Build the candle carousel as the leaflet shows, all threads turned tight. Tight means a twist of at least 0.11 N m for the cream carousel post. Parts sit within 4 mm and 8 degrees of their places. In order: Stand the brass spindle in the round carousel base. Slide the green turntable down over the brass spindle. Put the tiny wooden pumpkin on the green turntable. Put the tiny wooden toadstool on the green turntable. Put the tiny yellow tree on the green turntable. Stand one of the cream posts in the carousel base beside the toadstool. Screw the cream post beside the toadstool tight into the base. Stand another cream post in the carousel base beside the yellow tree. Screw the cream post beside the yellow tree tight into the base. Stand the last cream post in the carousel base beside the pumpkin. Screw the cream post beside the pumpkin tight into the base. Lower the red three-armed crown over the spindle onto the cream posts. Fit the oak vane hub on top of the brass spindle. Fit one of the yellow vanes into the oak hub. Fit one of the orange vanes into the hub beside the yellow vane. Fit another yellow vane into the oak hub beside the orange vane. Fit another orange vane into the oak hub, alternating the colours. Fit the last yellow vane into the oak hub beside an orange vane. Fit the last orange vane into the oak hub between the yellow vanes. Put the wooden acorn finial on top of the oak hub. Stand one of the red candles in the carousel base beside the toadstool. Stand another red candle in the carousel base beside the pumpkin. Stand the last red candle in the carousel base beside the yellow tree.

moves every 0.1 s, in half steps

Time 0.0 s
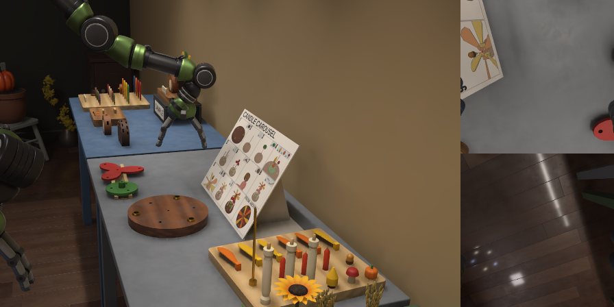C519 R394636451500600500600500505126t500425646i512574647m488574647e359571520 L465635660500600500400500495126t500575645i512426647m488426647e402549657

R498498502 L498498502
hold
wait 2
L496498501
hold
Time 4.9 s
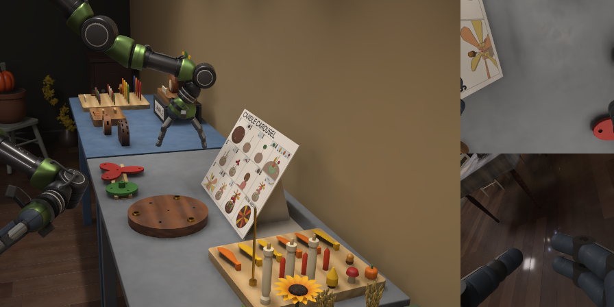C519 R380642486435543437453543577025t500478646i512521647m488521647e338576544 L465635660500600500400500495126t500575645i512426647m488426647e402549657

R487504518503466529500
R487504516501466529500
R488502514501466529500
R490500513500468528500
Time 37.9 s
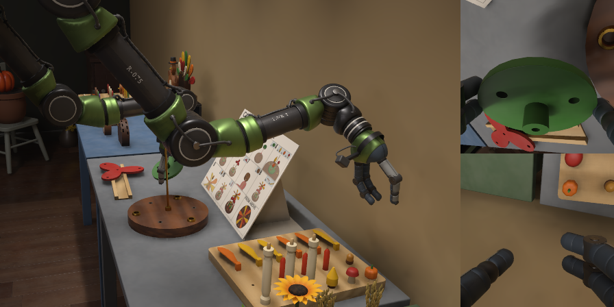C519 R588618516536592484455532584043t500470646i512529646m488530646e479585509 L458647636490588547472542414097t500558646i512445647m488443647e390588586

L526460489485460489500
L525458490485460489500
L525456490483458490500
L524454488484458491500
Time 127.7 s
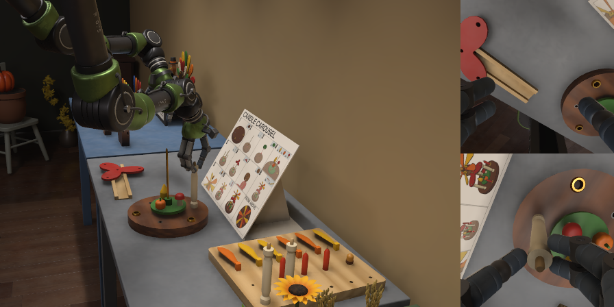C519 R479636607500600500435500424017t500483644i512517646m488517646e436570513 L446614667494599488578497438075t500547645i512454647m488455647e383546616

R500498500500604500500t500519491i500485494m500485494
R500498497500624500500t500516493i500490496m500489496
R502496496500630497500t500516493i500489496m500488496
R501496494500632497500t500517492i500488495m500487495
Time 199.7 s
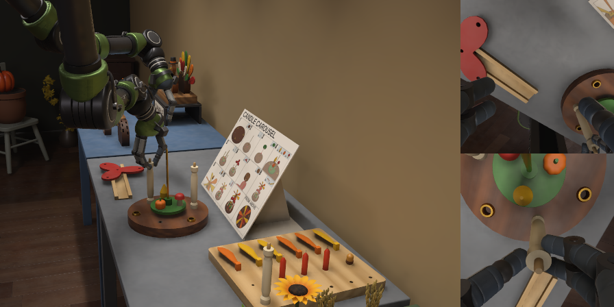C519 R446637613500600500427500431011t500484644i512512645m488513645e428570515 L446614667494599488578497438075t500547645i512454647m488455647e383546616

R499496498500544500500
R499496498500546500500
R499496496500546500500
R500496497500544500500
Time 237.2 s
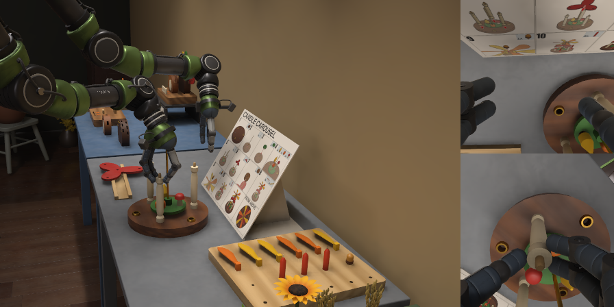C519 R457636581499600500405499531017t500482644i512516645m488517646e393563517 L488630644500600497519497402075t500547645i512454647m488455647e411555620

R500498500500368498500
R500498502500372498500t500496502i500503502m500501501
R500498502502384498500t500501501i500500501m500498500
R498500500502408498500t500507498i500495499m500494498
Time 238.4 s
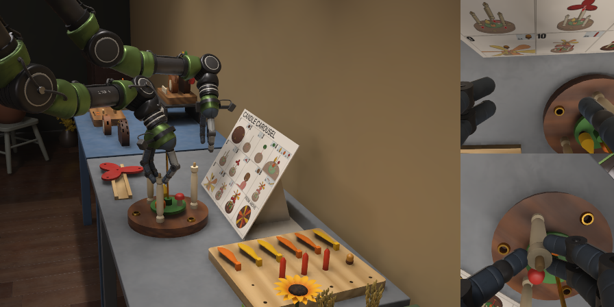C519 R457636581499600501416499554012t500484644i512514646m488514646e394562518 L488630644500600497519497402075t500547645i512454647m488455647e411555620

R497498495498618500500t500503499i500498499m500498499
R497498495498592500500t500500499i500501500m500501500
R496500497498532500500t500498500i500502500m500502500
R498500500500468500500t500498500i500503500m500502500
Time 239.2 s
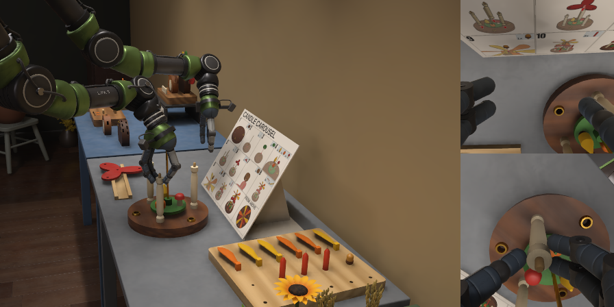C519 R457636581499600500405499531018t500482644i512517646m488517646e393563517 L488630644500600497519497402075t500547645i512454647m488455647e411555620

R502498500500370498500
R500498502502372498500t500497501i500501500
R500498502502382498500t500498502i500501501m500502501
R498498500503406496500t500501501i500498500m500498500
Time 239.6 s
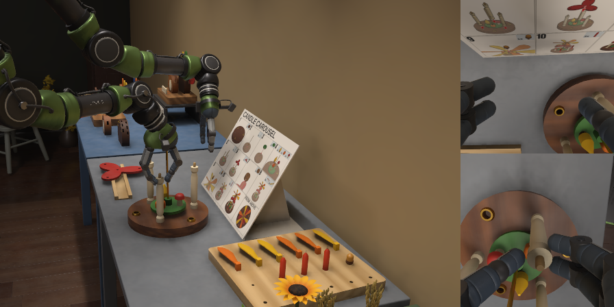C519 R457636581499600499410499456021t500480645i512518646m488518647e389568507 L488630644500600497519497402075t500547645i512454647m488455647e411555620

R498498498503468496500t500504499i500497499m500496499
R497500495500532498500t500516494i500488496m500487496
R498498498500586500500t500503499i500498500m500498499
R500498498500614500500t500509497i500495499m500493498
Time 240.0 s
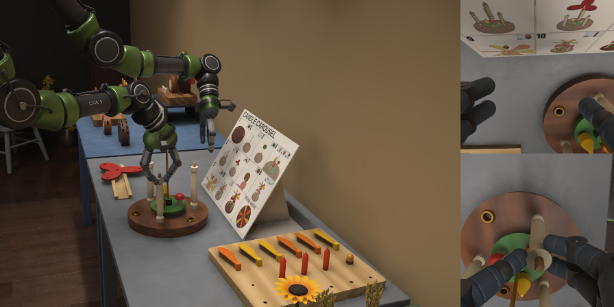C519 R457636581499600500403499476014t500484644i512514646m488515646e388568507 L488630644500600497519497402075t500547645i512454647m488455647e411555620

R501496496500628500500t500513495i500492497m500490496
R499496496500632498500t500514494i500491496m500489495
R499498496500634498500i500490496m500488495
R497498495498630498500t500510496i500493497m500491497
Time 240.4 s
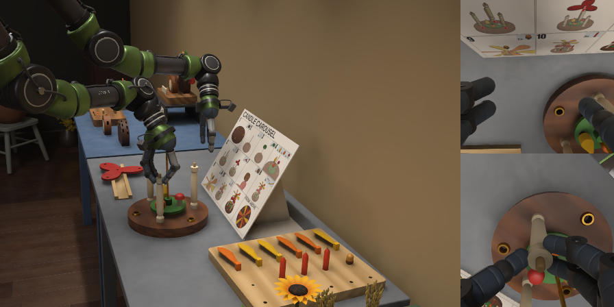C519 R457636581500600501416499554012t500485644i512514645m488515646e393563518 L488630644500600497519497402075t500547645i512454647m488455647e411555620

R496498497498618500500t500503499i500498499m500497499
R496498499498600500500t500499500i500501500m500501500
R496498497498564502500
R498498498
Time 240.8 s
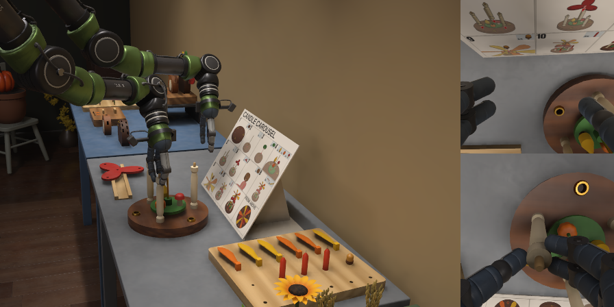C519 R457636581500600500455500590015t500483644i512515645m488516646e401555528 L488630644500600497519497402075t500547645i512454647m488455647e411555620

R496498497500510502500
R496498497500502500500
hold
R496498497500494500500t500499500i500502500m500503500
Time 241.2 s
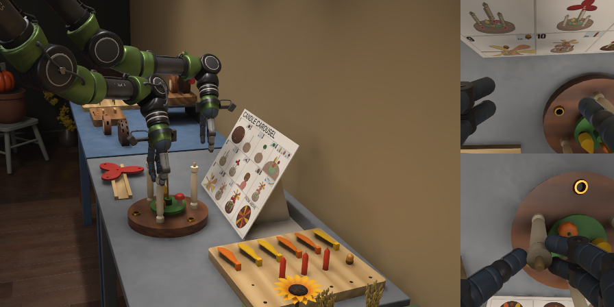C519 R457636581500600500457500590016t500483644i512516645m488516646e401554529 L488630644500600497519497402075t500547645i512454647m488455647e411555620

R498498498500470500500t500498500i500503500
R499498496500438500500
R499496496500406500500i500501500m500501500
R499496496500384500500i500501500m500501500
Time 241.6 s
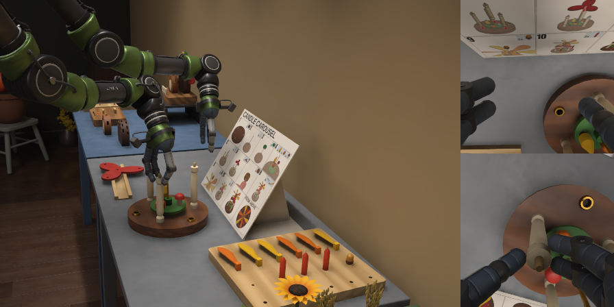C519 R457636581499600500424499566020t500481644i512518645m488519646e397558524 L488630644500600497519497402075t500547645i512454647m488455647e411555620

R500496498500374500500t500499501i500501501
R502498498500370498500t500498501i500502501m500501501
R502498498502368498500t500498501m500501501
R500498500502370498500
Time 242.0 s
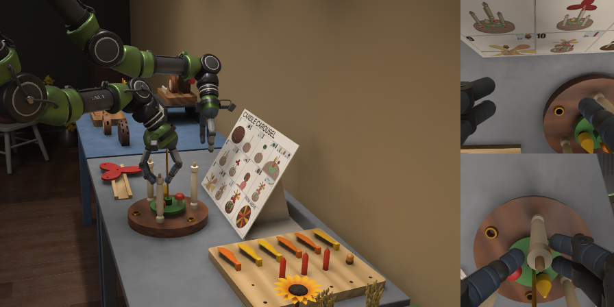C519 R457636581499600500400499490023t500480645i512519646m488520647e390566512 L488630644500600497519497402075t500547645i512454647m488455647e411555620

R500498500502384498500t500503499i500498499m500498499
R498500500503408496500t500503500i500497500m500496500
R498500498502468498500t500505499i500497500m500496499
R496500497500532500500t500513495i500490497m500489497
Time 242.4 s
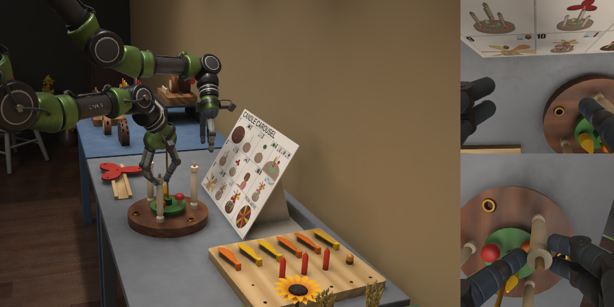C519 R457636581500600500414500449017t500483645i512517646m488517646e388569505 L488630644500600497519497402075t500547645i512454647m488455647e411555620

R498498498500586500500t500502500i500499500m500498500
R500498498500614500500t500508497i500495498m500493498
R501496496500628498500t500515494i500491497m500489496
R499496494498632498500t500516493i500490496m500488495
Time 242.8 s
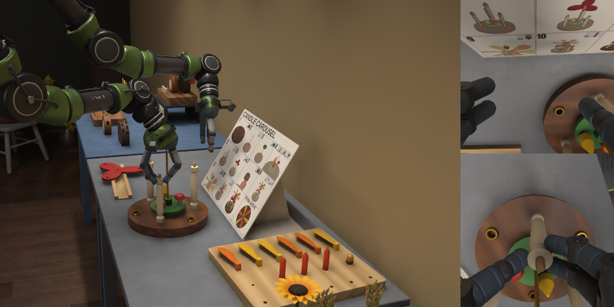C519 R457636581499600501401499515012t500485644i512515645m488515646e390566512 L488630644500600497519497402075t500547645i512454647m488455647e411555620

R497496493498634498500t500514494
R497496495498632500500t500510496i500493498m500492497
R497496495498618500500t500503499i500498499m500497499
R496498497498594500500t500499500i500501500m500501500
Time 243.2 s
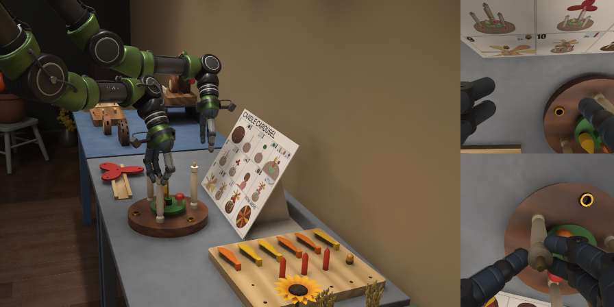C519 R457636581500600501440499580013t500485644i512515645m488515646e398558524 L488630644500600497519497402075t500547645i512454647m488455647e411555620

R496498497498532500500t500498500i500502500m500502500
R496498497500468500500t500498500i500503500m500503500
R498498498500414500500
R500496498500384500500t500499500i500501500
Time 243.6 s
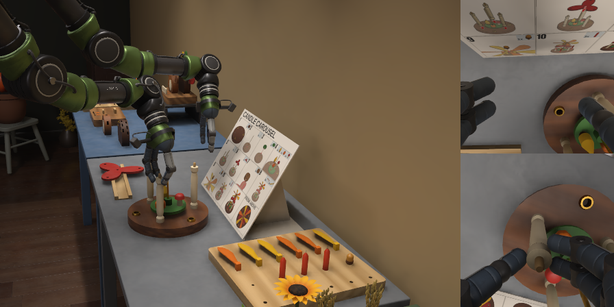C519 R457636581499600500425499566018t500482644i512518645m488518646e397559523 L488630644500600497519497402075t500547645i512454647m488455647e411555620

R500496498500372500500
R500496498500370498500
R500498498500370498500
R502498500500372498500t500498501i500503501m500501501
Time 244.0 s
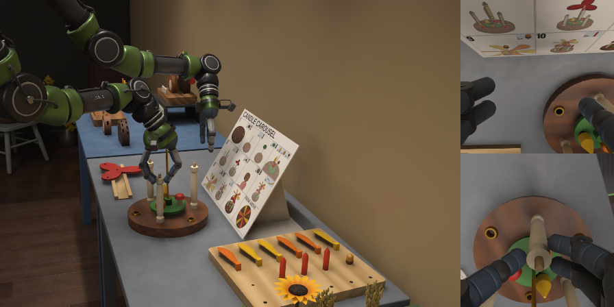C519 R457636581499600499400499491019t500482644i512518645m488518646e390566512 L488630644500600497519497402075t500547645i512454647m488455647e411555620

R500500500502382498500t500501500i500500501m500499500
R500500500502406498500t500501501i500499501m500498501
R498498498502468498500t500504499i500497499m500497499
R497498495500532498500t500513495i500490497m500489497
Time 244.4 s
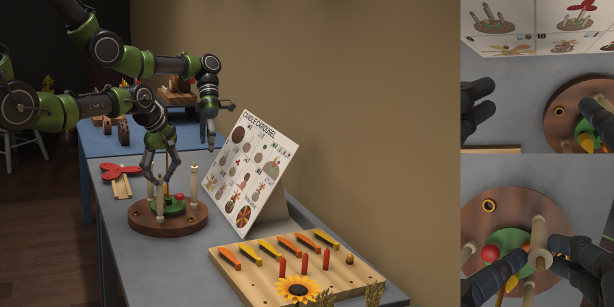C519 R457636581500600500414499450017t500483645i512517646m488517646e388568505 L488630644500600497519497402075t500547645i512454647m488455647e411555620

R497498495500586500500t500503499i500498499m500497499
R500498498500614500500t500508497i500495499m500493498
R501496496500628498500t500514494i500492497m500490496
R499496496498632498500t500516493i500490496m500488495
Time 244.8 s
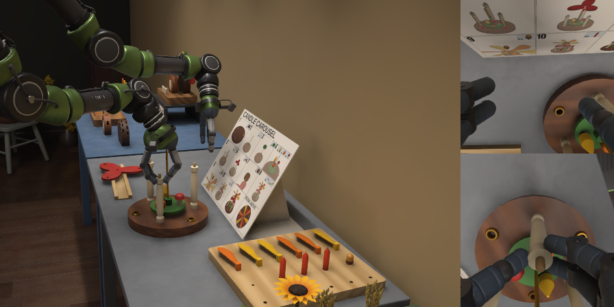C519 R457636581499600501401499515012t500485644i512514645m488515646e390566512 L488630644500600497519497402075t500547645i512454647m488455647e411555620

R497496493498634498500t500515494m500488496
R497496495498632500500t500510496i500493498m500491497
R497496495498618500500t500503499i500498499m500497499
R496498497498594500500t500499500i500501500m500501500
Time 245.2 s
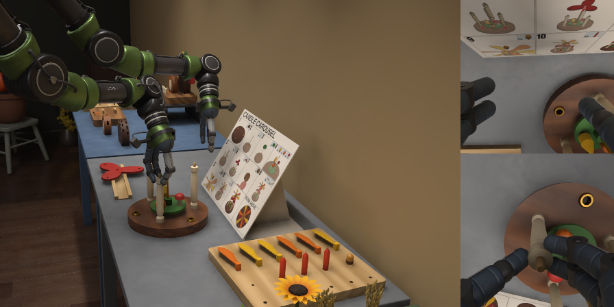C519 R457636581500600501440499580013t500485644i512515645m488515646e398558524 L488630644500600497519497402075t500547645i512454647m488455647e411555620

R496498497498532500500t500498500i500502500m500502500
R498498498498468500500t500498500i500502500m500502500
R498498498500414500500
R498496498500386500500i500501500
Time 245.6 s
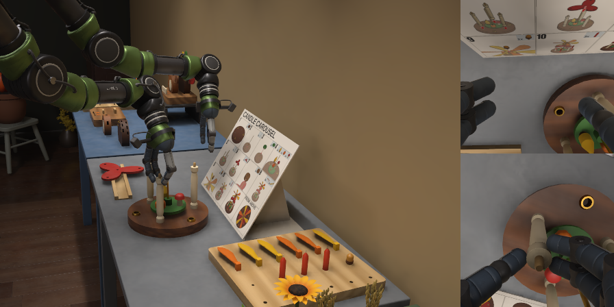C519 R457636581499600500424499566018t500482644i512517645m488517646e397558524 L488630644500600497519497402075t500547645i512454647m488455647e411555620

R501496496500374500500
R500496498500370498500
R502498500500368498500
R500498500500370498500t500498501i500503501m500501500
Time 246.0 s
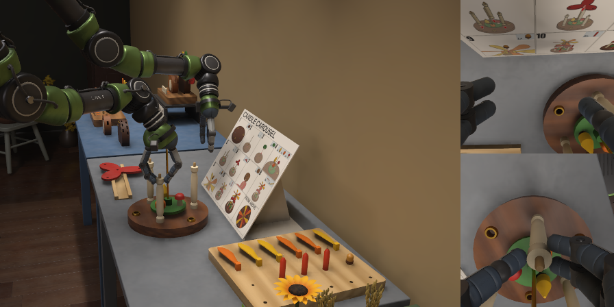C519 R457636581499600499400499490018t500482644i512517645m488518646e390566512 L488630644500600497519497402075t500547645i512454647m488455647e411555620

R500500500502384498500t500502500i500500501m500498500
R498500500502408498500t500507498i500496499m500494498
R498498498502468498500t500515494i500488496m500488496
R497498495500532498500t500520491i500483494m500483494
